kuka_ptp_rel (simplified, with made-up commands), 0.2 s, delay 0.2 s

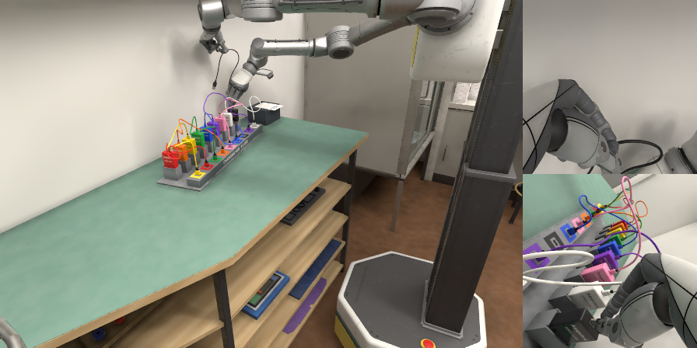R joints 58 24 -38 51 89 -56 -90, 833 -102 951, 46 15 -88, -10 99 11, 0, tips 17 43 134, 18 58 136, 7 49 68, -11 47 60. L joints 88 27 -78 59 99 -36 43, 840 -74 1165, -15 -56 -81, -96 26 0, 0, tips 19 -46 123, 20 -57 125, 7 -48 67, -11 -47 60. Torso joints 847. Base. Camera 59 1103 1373, 42 -77 -48, -89 -45 -4

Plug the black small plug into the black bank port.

R: PTP_REL {A1 0.50, A2 -0.50, A3 0.24, A4 -1.58, A5 0.33, A6 -0.15, A7 -1.06}
R: GRIP(0.4)
L: PTP_REL {A1 -0.08, A2 -0.59, A3 0.52, A4 -1.28, A5 0.44, A6 -0.44, A7 -1.10}
L: GRIP(0.5)
